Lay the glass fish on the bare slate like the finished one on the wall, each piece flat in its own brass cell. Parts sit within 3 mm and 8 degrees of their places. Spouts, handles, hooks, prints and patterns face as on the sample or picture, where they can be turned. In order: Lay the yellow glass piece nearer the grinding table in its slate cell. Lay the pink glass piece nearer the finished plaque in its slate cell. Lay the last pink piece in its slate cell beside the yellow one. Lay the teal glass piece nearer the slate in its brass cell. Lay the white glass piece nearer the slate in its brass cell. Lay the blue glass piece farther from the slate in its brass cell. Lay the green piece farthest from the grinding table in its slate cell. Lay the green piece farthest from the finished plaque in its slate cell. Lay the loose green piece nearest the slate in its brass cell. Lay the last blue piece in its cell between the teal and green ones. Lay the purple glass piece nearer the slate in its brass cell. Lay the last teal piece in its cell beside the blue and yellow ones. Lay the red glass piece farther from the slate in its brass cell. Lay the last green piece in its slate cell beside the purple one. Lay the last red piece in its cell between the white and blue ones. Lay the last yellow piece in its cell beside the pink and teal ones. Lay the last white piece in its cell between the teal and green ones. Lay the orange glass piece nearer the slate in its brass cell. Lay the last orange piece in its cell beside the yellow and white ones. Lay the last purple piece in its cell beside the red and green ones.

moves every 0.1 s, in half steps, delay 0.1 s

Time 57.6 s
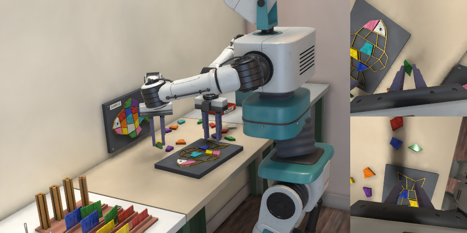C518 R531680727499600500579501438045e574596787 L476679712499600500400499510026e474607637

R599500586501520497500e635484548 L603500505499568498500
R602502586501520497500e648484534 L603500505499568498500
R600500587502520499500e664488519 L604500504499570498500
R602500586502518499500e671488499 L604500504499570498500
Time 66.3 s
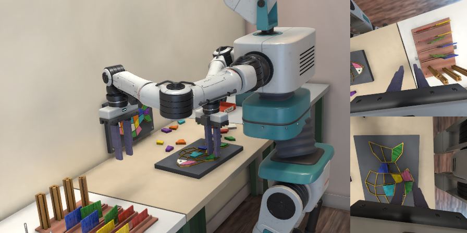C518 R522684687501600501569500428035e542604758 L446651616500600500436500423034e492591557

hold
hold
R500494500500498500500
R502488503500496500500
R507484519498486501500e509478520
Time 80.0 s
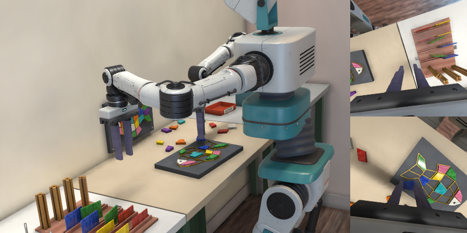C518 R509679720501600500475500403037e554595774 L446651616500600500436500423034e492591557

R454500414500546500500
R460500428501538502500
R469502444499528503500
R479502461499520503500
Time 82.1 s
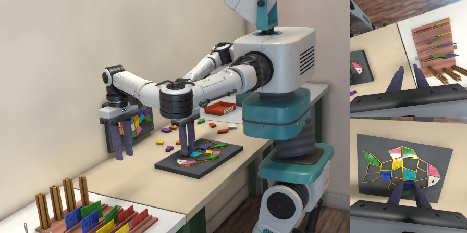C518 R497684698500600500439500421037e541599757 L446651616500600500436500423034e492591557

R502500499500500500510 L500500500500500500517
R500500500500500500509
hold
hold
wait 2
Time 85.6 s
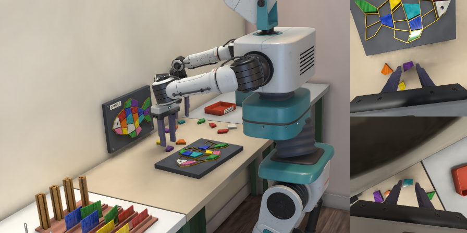C518 R491685816497599510593499538046e560601778 L477685728500600500436500423051e482609654

R499504498 L499504498
L500502500
hold
hold
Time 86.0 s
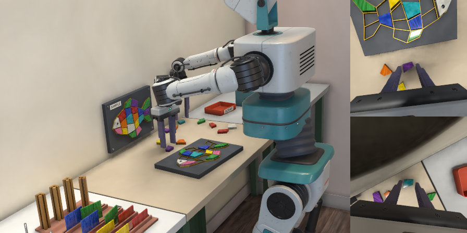C518 R491686816497599510593499538046e560601778 L477686728500600500436500423051e482609654

R500506500 L500504500
R500512500499500503500 L500512500
R499516498 L500516500
R500514500500500500500 L500514500
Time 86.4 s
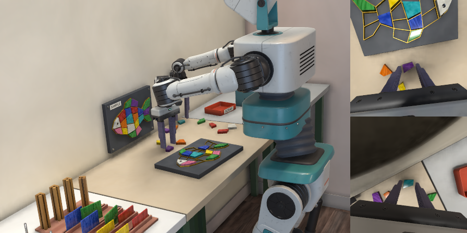C518 R491687816496599509593501538046e560602778 L477687728500600500436500423051e483610654

R497510499 L500510500
R498506501 L500506500
hold
hold
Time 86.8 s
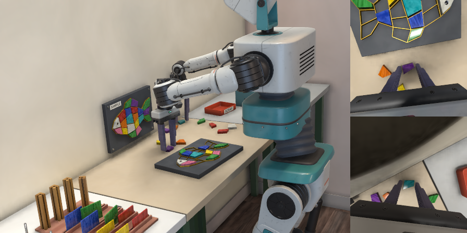C518 R491689816496599509592500538046e559603777 L477689728500600500436500423051e483610654

hold
R500500500500500500484 L500500500500500500484
hold
hold
hold
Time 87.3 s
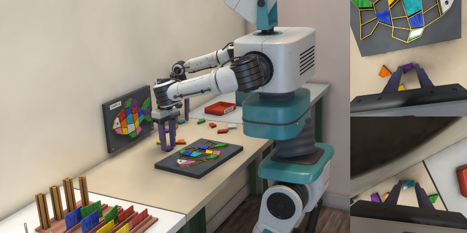C518 R491689816496599509592500538039e559603777 L477689728500600500436500423041e483610654

hold
hold
R500496500 L502492499500500500494
R500488500500500500494 L502480499
R500480500 L510466497
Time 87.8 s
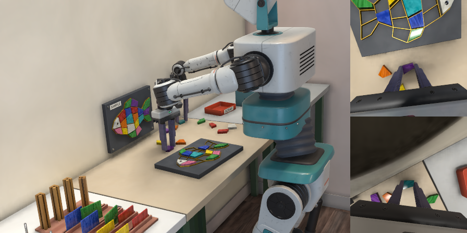C518 R491689816496599509592500538034e560603777 L477688728500600500436500423041e483610654

R502472499 L526456494500504500500
R502470499 L551460488500508500500
R500476500 L577474480499510498500
R500484500 L596486478499514498500
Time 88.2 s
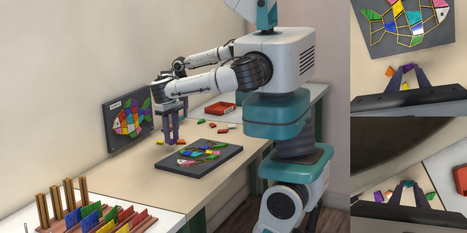C518 R491683816496599510592500538034e561599779 L485680726499600501433500426041e480607651

L610496475499516498500
L612500474499516498500
L604500476499514498500
L587500479499512498500
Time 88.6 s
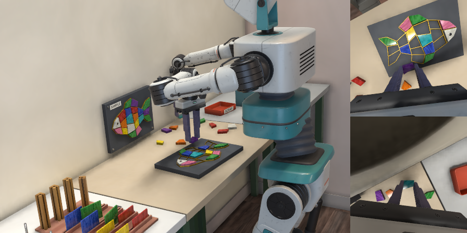C518 R491682816496599510593500538034e562599780 L511679720500600501424500435041e481609651

L569502483499510498500
L548504490499508498500
L527506495
L514506496
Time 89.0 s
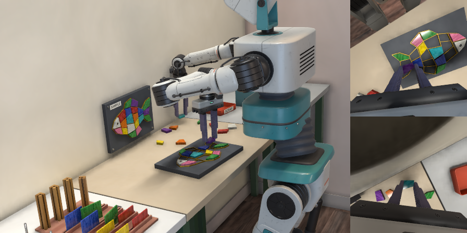C518 R491682816496599510592500538034e562599780 L521679718500600500421500439041e483610653

L508506498
hold
L500504500
hold
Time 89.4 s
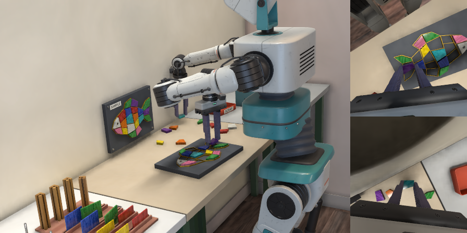C518 R491682816496599510592500538034e562599780 L523680717500600500421500439041e483611654

L500502500
hold
hold
L500504500500502500500
L500510500
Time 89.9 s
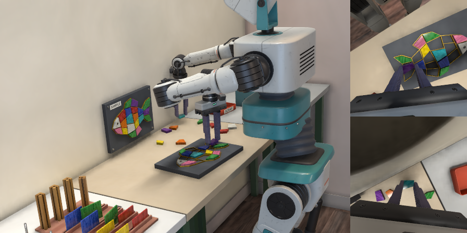C518 R491682816496599510592500538034e562599780 L523681717500600500421500439041e483611653

L500512500
L500512500
L500508500501500502500
hold
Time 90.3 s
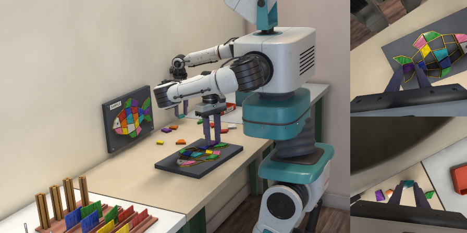C518 R491682816496599510592500538034e562599780 L523684717500600500420500440041e483612653

L500500500
hold
hold
L500500500500500500510
L500500500500500500508
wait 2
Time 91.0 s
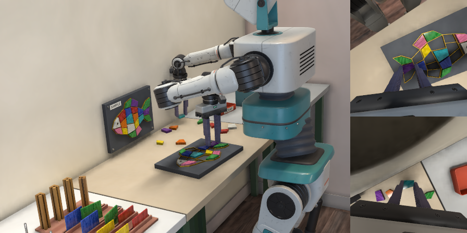C518 R491682816496599510592500538034e562599780 L523684717500600500420500440049e483612653

hold
hold
R500498500 L499498498
R499494498 L499494498
R503488489 L493488492500508500500
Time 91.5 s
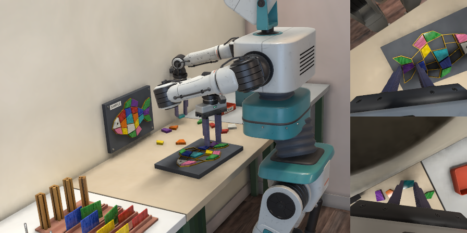C518 R491681815496599510592500538034e562599780 L523683717500600500420500440049e483612653

R507484473500496500500 L484482481500520500500
R513486451500494500500 L471482466500536500500
R521490425500490500500 L458488448500552500500
R527496403499488498500e547478525 L447492434499568498500
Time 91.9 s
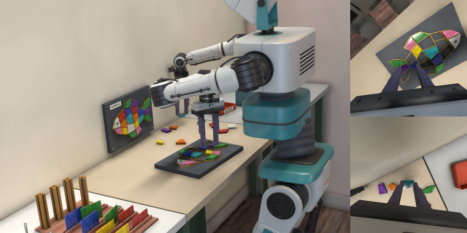C518 R494679805495599510591500542034e570595785 L517680710500600501407500462049e478608645

R529498388497486499500e534480519 L439494424499578498500
R530500382497484499500 L434496420498582501500
R532500381497484499500 L433496418498584501500
R532502381499484498500 L434496420500584500500
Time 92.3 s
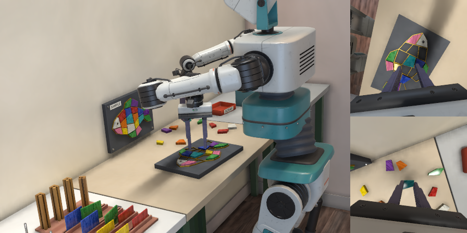C518 R501678781494599509585501552034e576592789 L503679693500600500402500522049e470603626

R531502380499484498500 L433496418498584501500
R531500380499484498500 L433496418497586499500
R530500382497484499500 L433496418497586499500
R530500382497484499500 L434496420498586501500
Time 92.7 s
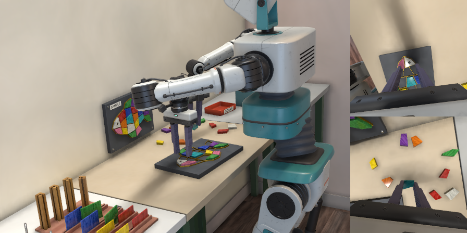C518 R507678755493599509579500562034e574592788 L488678675500600500434500575049e469598603

R532500381499486498500 L434496420500586500500
R530500382499486498500e448498470 L433496418500584500500
R530502382499484498500 L433496418498584501500
R530500389499484498500 L436496424498582501500
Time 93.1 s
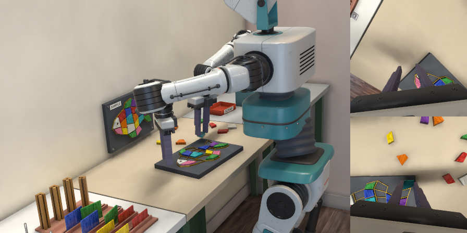C518 R514679729493599508571500570034e564592782 L474677658500600501492499600049e474594584

R528500398498486501500 L441496431498576501500
R524500414498490501500 L451498441498562501500
R517502434499492498500 L462498455498548501500
R510504454499494498500 L473498470498534501500
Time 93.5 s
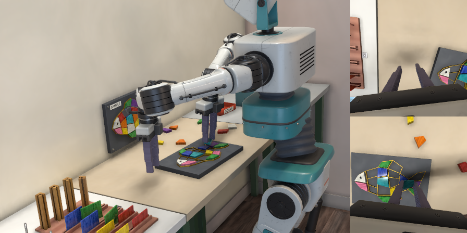C518 R520679709492599507564500577034e553594773 L463676644500600500541500591049e480593573

R507508473500496500500 L484498481500522500500
R505508485 L492498491500512500500
R503508494 L496500498
R501506497 L499500498
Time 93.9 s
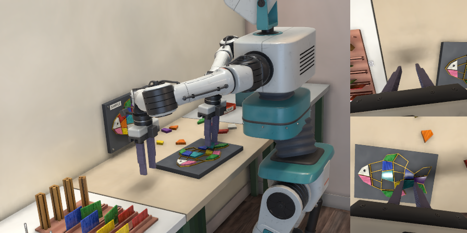C518 R521680706492599507563500577034e551595771 L461676642500600500548500588049e481593571

R499506498
L500500500
hold
hold
hold
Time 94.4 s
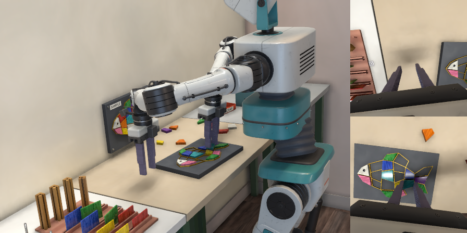C518 R520681706492599507564500577034e551596770 L461676642500600500548500588049e481593571

R500504500500498500500
R498508501
R499512503
R501512502
R500508500
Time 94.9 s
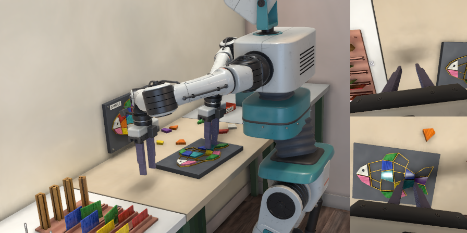C518 R520683706492599507563500578034e551597770 L461676642500600500548500588049e481593571

hold
R500502500
hold
R500500500
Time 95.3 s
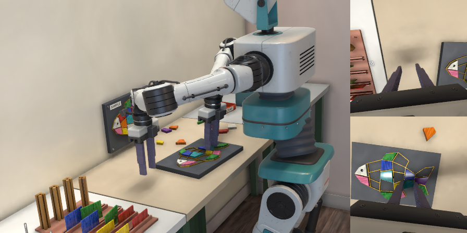C518 R520684706492599507563500578034e551597770 L461676642500600500548500588049e481593571

hold
R500500500500500500517
hold
hold
hold
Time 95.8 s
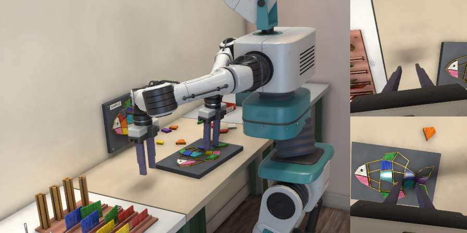C518 R520684706492599507563500578051e551597770 L461676642500600500548500588049e481593571

R500500500
R500494500
R500488504500502500500
R501484521497512499500
R503484540497524499500
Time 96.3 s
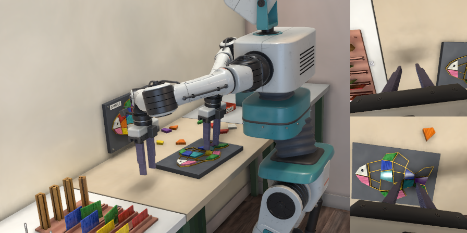C518 R520682708492599506566500575051e552596772 L461676642500600500548500588049e481593571

R506486566499538498500
R507492591499552498500
R508496609496562498500
R510500619496568498500
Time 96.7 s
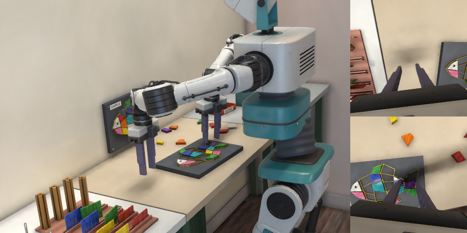C518 R522680726496600506588501547051e566595783 L461676642500600500548500588049e481593571

R510502624496572498500
R510502624496572498500
R509500625497572499500e577490529
R509500625498570501500
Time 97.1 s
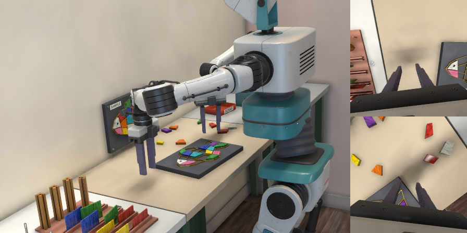C518 R524680754500600504600500494051e584594791 L461676642500600500548500588049e481592571

R508500623497570502500
R509502622497570502500
R509500613498566501500
R508500600498558501500
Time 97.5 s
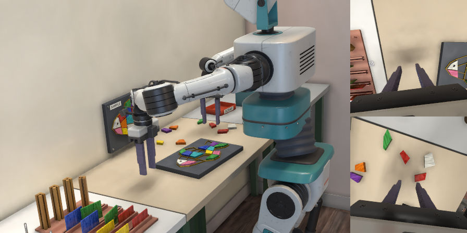C518 R526680777501600501586500450051e597594794 L461676642500600500548500588049e481592571

R506504580499546503500
R505508560499534503500
R503512537501520502500
R502516522500512500500
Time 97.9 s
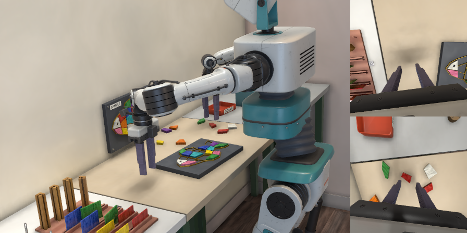C518 R527681793500600499566500425051e600595794 L461676642500600500548500588049e481592571

R500518512
R500518504500502500500
R500514500
R500510500
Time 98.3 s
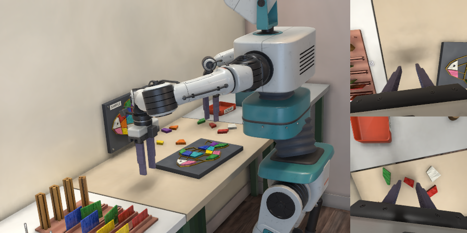C518 R527685795500600499563500422051e600596794 L461676642500600500548500588049e481592571

hold
R500502500
hold
hold
R500506500503500501500
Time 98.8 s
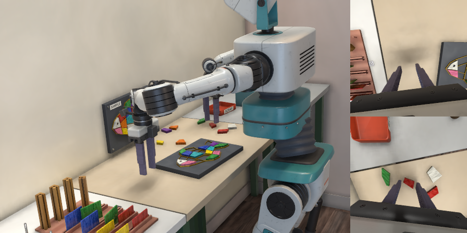C518 R527686795500600500563500422051e600596794 L461676642500600500548500588049e481592571

R500512500
R500516500
R500516500
R500510500
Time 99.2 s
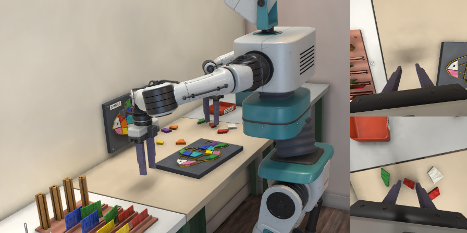C518 R527689795499600501563501422051e599597794 L461676642500600500548500588049e481592571

R500504500
R500502500
hold
hold
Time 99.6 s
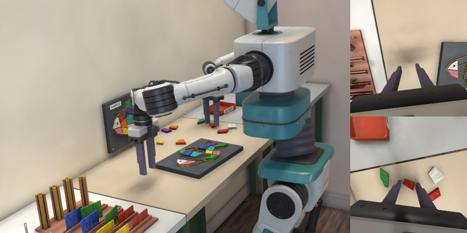C518 R527690795499600501563501422051e599598794 L461676642500600500548500588049e481592571

hold
R501500502500500500484
hold
hold
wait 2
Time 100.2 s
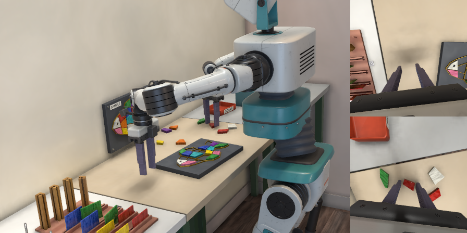C518 R527690795499600501563501422041e599598794 L461676642500600500548500588049e481592571

hold
R499492498
R499478498500500500494
R496464489500504500500e497480502
